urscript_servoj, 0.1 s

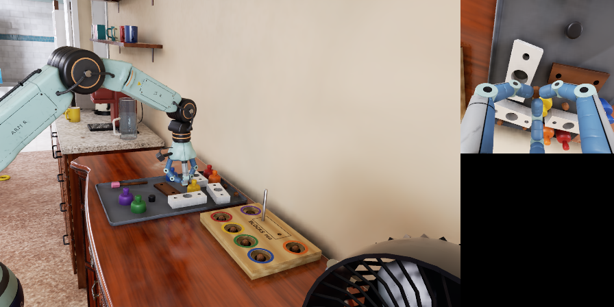R joints -31 39 73 -4 61 -60, 526 312 1024, 4 1 -100, -5 100 1, 12, tips 0 -15 132, 11 6 132, -12 7 132. Torso joints 308. Base. Camera 342 -771 1480, 29 91 -30, 96 -28 6
servoj([-0.5411, 0.6881, 1.2760, -0.0712, 1.0581, -1.0447])
rq_move(234)
set_thumb([0.000, -0.015, 0.132])
set_index([0.011, 0.006, 0.132])
set_middle([-0.012, 0.007, 0.132])
set_torso([0.308])
set_base([0.000, 0.000, 0.0000])

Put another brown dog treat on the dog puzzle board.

servoj([-0.4458, 0.7342, 1.1822, -0.0682, 1.0673, -1.0297])
rq_move(255)
set_thumb([0.000, -0.011, 0.129])
set_index([0.005, 0.003, 0.128])
set_middle([-0.006, 0.003, 0.128])
